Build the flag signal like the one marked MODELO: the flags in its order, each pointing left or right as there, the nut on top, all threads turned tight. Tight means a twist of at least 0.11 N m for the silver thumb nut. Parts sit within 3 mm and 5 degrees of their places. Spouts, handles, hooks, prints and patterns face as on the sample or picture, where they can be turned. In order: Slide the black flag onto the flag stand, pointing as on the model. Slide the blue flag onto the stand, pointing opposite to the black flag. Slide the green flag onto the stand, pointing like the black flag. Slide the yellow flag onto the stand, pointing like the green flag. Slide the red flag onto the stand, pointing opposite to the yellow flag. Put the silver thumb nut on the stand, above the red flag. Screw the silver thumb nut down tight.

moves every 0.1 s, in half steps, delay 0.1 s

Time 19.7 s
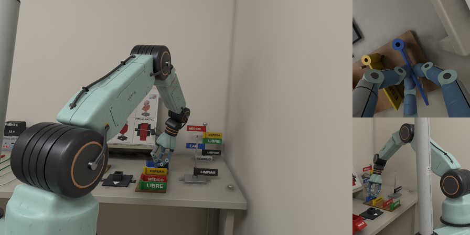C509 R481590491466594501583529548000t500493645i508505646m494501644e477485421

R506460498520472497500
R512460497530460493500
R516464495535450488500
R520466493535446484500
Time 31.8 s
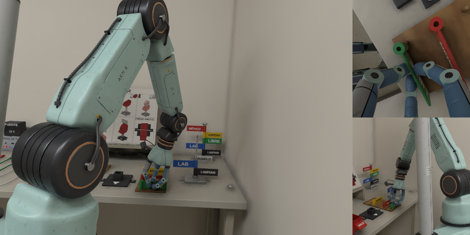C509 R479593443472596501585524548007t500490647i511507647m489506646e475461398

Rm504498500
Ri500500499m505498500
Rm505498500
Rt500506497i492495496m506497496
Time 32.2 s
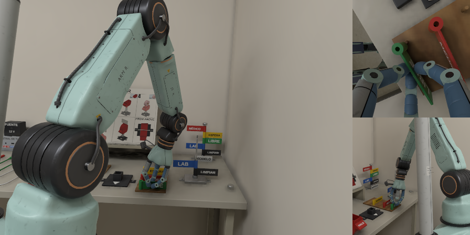C509 R479593443472596501585524548006t500489647i512507647m493504647e475461398

Rt500515492i481489488m516491488
Rt500522487i472484480m524487479
R500496500t500521486i472484478m525486478
R500484500
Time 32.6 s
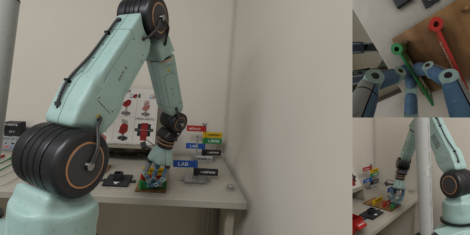C509 R479593443472596501585524548000t500493645i510505646m495502645e475461398

R504468502
R516450505502500500500
R531438511
R553430522502500500500
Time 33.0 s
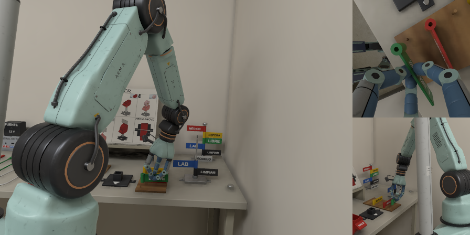C509 R481584444472596502585524548000t500493645i510505646m495502645e473458394

R574426531502500500500
R584424534504500500500
R588424534
R588426532502500500500
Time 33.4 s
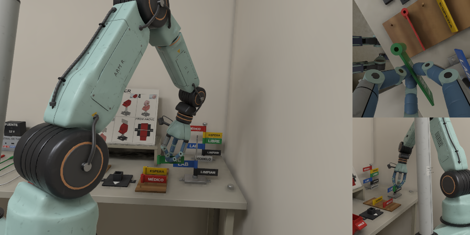C509 R497568451472596504585522548000t500493645i510505646m496502645e475456390

R586428534504500500500
R590430538
R588436538
R582448538
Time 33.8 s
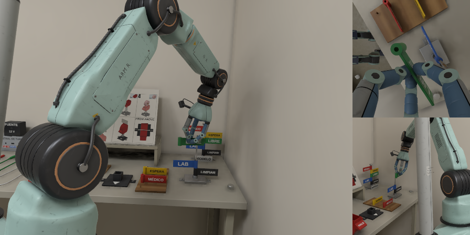C509 R517552458472596506585522548000t500493645i510505646m496502645e481459392

R570462537502500498500
R551476530
R535486518
R516494509500500500500
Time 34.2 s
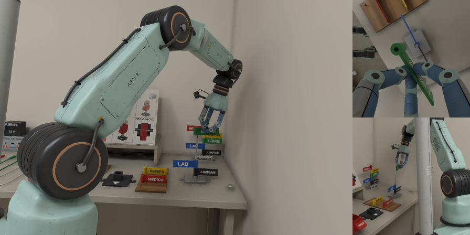C509 R530544465473596506585521549000t500493645i510505646m496502645e489467397

R504498504
hold
hold
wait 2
R500500504500502500500
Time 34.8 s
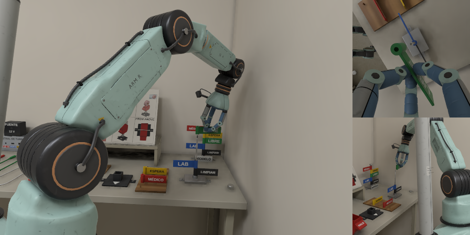C509 R531544466473596506585521549000t500493645i510505646m496502645e491469399

R500502508498504498500
R501502512496506498500
R501502512496508498500
R502504510498506498500
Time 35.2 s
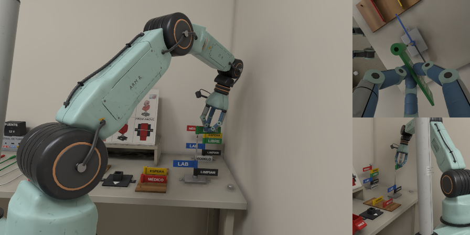C509 R532544468474596505587521545000t500493645i510505646m496502645e491470400

R502506508498504498500
R500508506
R500510502500502500500
R502510500
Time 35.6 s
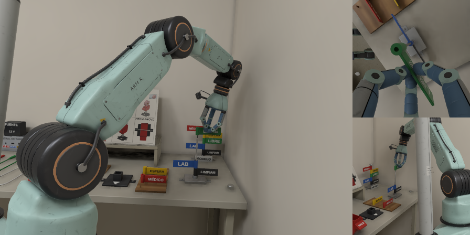C509 R532545469475597505588521543000t500493645i510505646m496502645e491472401

R502510500
R502512500
R500512500
R500512500
